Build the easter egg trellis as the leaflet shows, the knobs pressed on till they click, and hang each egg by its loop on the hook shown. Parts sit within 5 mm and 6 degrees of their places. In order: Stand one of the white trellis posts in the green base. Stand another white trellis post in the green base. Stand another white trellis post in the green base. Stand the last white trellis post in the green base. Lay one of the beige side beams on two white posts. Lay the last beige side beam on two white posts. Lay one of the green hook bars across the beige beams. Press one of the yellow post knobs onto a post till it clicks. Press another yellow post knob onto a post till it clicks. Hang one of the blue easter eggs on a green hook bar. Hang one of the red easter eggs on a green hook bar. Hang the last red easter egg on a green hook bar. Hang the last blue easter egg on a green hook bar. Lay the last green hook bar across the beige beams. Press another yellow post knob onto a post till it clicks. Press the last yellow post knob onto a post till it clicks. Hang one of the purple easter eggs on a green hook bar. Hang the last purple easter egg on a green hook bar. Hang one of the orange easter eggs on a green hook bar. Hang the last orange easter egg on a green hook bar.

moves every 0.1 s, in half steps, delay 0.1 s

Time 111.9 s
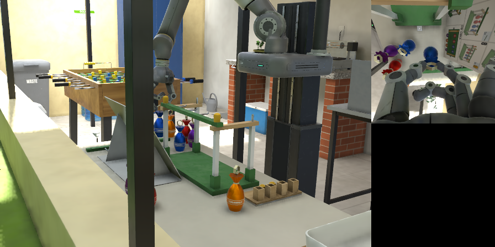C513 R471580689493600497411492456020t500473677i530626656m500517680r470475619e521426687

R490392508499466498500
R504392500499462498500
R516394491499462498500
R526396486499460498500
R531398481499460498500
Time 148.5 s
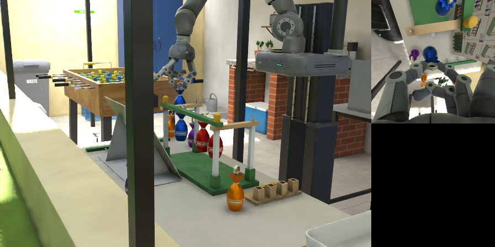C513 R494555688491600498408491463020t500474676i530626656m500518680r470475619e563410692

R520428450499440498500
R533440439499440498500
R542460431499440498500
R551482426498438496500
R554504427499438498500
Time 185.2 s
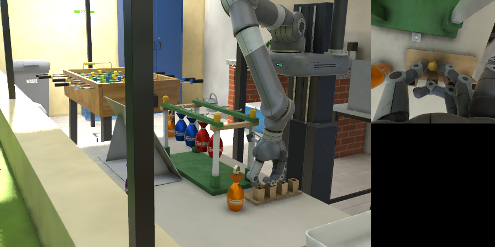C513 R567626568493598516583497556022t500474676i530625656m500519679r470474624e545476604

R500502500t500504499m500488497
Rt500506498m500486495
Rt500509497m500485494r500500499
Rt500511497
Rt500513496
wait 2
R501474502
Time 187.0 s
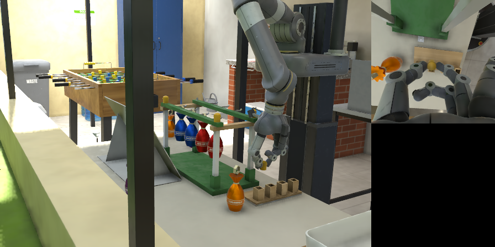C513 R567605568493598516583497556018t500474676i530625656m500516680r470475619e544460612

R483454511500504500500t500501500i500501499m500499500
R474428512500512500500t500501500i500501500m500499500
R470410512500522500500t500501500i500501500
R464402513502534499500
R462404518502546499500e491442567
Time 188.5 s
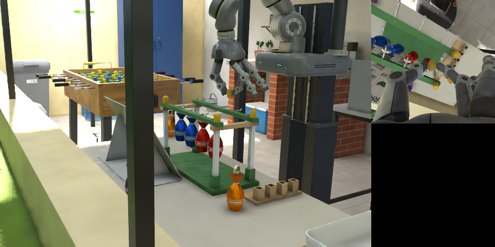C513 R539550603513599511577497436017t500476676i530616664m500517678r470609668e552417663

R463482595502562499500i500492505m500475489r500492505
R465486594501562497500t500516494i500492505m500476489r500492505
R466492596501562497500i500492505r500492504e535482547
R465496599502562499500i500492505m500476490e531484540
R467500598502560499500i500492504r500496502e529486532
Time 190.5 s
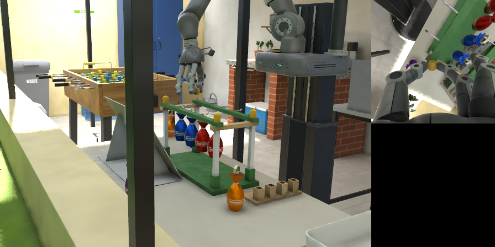C513 R512561676514598488448497414018t500476676i530595676m500517678r470595676e559413697

R499504498506500499500
R498504496506500499500
R499504498505500497500
R500506500505500497500
R500508500
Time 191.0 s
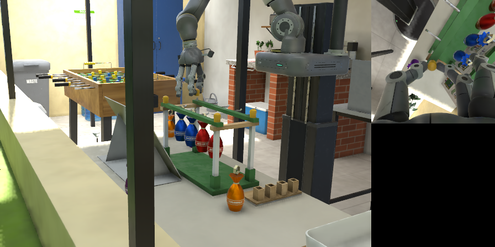C513 R512562676516599493448502414018t500476676i530595676m500517678r470595676e557414695

R501514497502500499500
R502518499
R500520500
R500520500
R500518500
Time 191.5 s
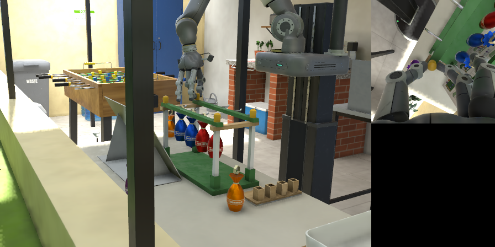C513 R512567676516598494448504415018t500476676i530595676m500517678r470595676e554416695

R500518500
R500518500
R499510498
R500492500
R503480501
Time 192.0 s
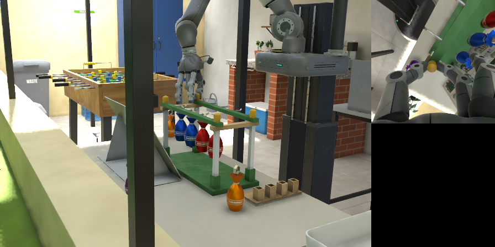C513 R512569675516598494448503415015t500477675i530595676m500515677r470595676e551418695

R500482500t500513495m500481492
R500492500m500482493
Rt500512496
Rm500483493
R500502500t500511496
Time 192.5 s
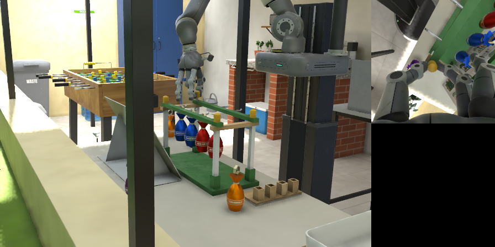C513 R512566676516599494448503415015t500477675i530595676m500516678r470595676e554416695

R500510500m500483493
R500518500m500484493
R500514500
hold
hold
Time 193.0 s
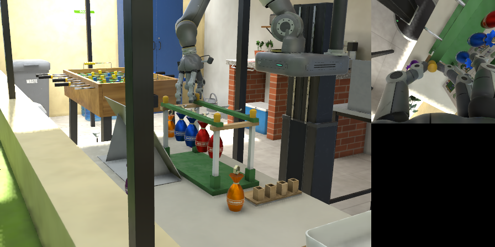C513 R512569676516598494448504415015t500477675i530595676m500515677r470595676e552417695

Rt500508497m500487495
Rt500503499m500495498
Rt500499500m500501500
Rt500498500m500502500
Rt500497500m500503500
Rt500496500m500504500
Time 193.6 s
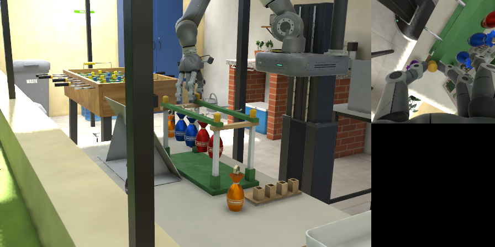C513 R512569676516599494448503415019t500475675i530595676m500518678r470595676e552417695

Rt500494500i500514493m500508500r500514492
Rt500497500i500517491r500520489
Rt500500501i500517490r500520488
Rt500501500i500516489r500516489
Ri500513490r500511492
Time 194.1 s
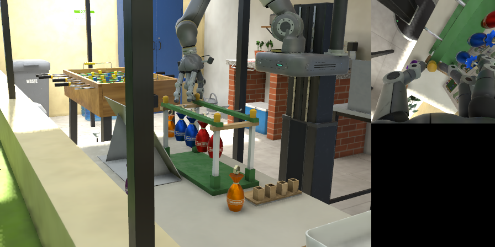C513 R512569676516599494448504415031t500471676i530610668m500525678r470613666e552417695

Ri500509492r500507494
Ri500505496r500504497
hold
Ri500501499
R500498500
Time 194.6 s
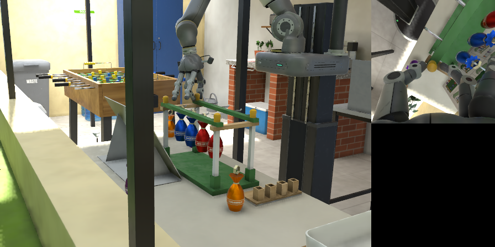C513 R512569676516599494448504415031t500472676i530625657m500526678r470624657e552417695

R500490500
R501484502
R503488501
hold
hold
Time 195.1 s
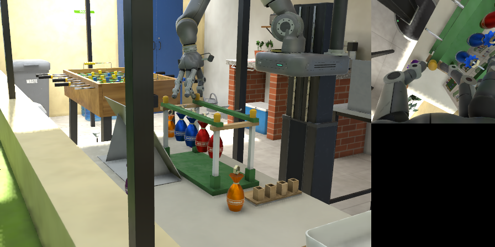C513 R512566676516599494448503415031t500472676i530624657m500526678r470625657e554416695

hold
Rt500504500m500496500
hold
Rt500504500m500496500
Rt500504500m500496500
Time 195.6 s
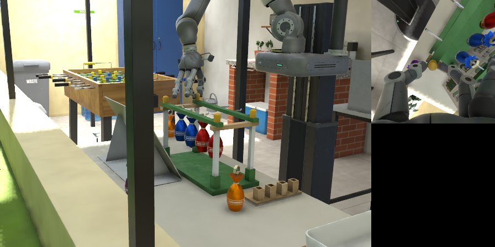C513 R512566676516599494448504415026t500474675i530624657m500524678r470625657e554416695

Rt500504500m500496500
Rt500501500m500496500
Rt500508497i500497503m500487495r500498502
Rt500517493i500495505m500474488r500495505
Rt500523490i500493506m500467483r500492506
Rt500521491i500492506m500469485r500492507
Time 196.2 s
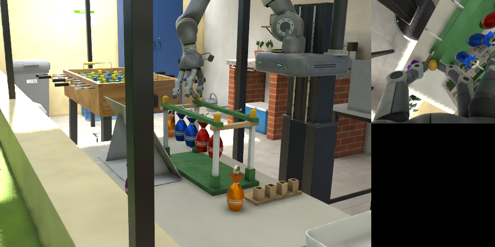C513 R512566676516599494448504415018t500477675i530622659m500519677r470623659e554416695

Rt500522491i500492506m500467484r500492506
Ri500492506r500492506
Ri500492505r500492505
Ri500492505r500492505
Ri500492505m500468484r500492505
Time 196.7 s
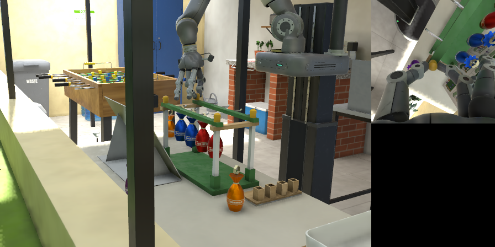C513 R512566676516599494448504415017t500478675i530610668m500519677r470610669e554416695

R500504500t500521491i500492505r500492504
R500510500
R500516500
R500520500i500498501r500495502
R500522500t500522491m500466484
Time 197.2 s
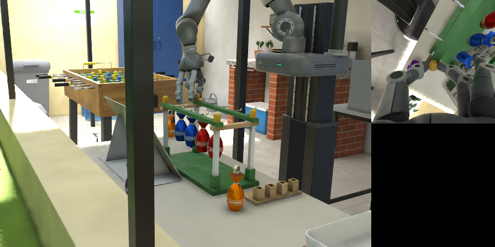C513 R512567676516599494448503415017t500479675i530600675m500519677r470599674e553416695

Rt500522491m500465483
R500514500
R500506500
R502500499
R502492499
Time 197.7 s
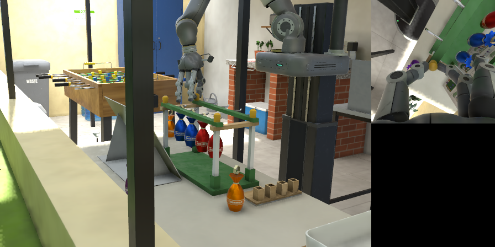C513 R512567676516599494448504415017t500479674i530599675m500519677r470595676e553417695

R500490500
R500492500
hold
hold
R500502500
R500506500
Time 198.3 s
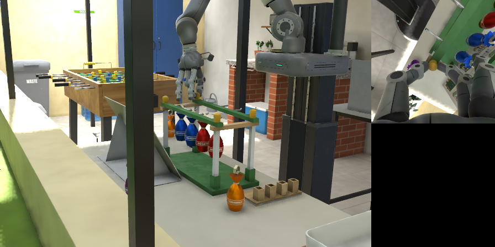C513 R512566676516599494448504415017t500478675i530599675m500519677r470595676e554416694

Ri500499500m500467483
R500502500
hold
Ri500497501
Rt500500498i500508496m500492496r500494502
Rt500486499i500515492m500506498
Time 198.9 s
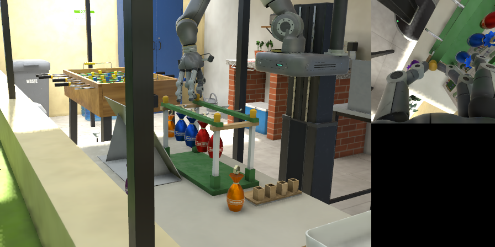C513 R512567676516598494448504415017t500478675i530597675m500519677r470595676e553416695

Rt500488498i500515491r500484506
Rt500487498i500514490m500507498r500484505
Rt500492501i500512491m500511502r500484505
Rt500497502i500513489m500510503r500484504
Rt500501502i500509492m500506503r500484503
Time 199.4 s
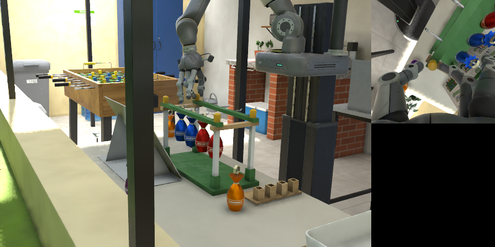C513 R512567676516599494448504415039t500464673i530617663m500526675r470576682e553416695

Rr500484502
Rt500502501r500484502
Rr500484501
Rr500484500
Rr500484499
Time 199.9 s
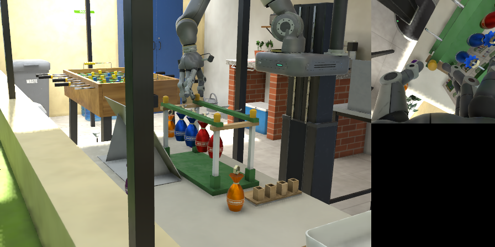C513 R512567676516599494448504415044t500465676i530626655m500532678r470552686e553416695

Rr500484499
R500494500r500484498
R500472500r500484497
R498448496r500484497
R490436474r500485496
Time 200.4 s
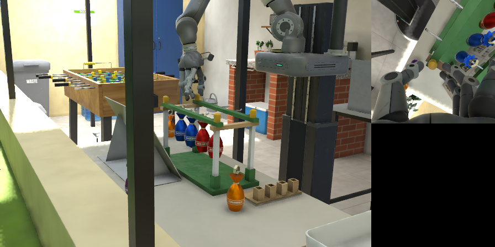C513 R512564676516599494448504415044t500465676i530626655m500532678r470527684e555415694

R478436448500502500500r500485495
R469442426501502502500r500485495
R464450413501504502500r500486494
R464456406502506504500r500486493
R463462404501508506500r500486493e492502473
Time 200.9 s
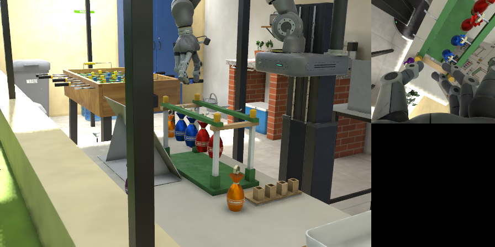C513 R506547660514599495446503416044t500465676i530626655m500532678r470504677e562410686

R460468403500508509500r500487492e487504475
R462474402500508509500r500487492
R461484400502508508500r500491493
R460494399502508508500r500494494
R460502399500508509500r500496495
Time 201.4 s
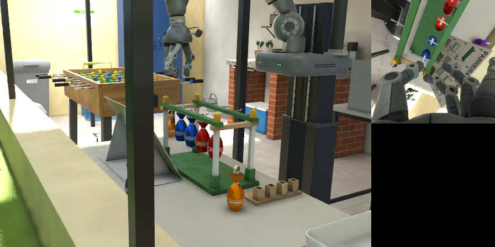C513 R495539633507600496440501420044t500465676i530626655m500532678r470485665e557412677

R460510401500508509500r500497495
R458518402501508511500r500497495
R455522401503508510500r500497495
R453522402503508510500r500498495
R448522405501508511500r500498495
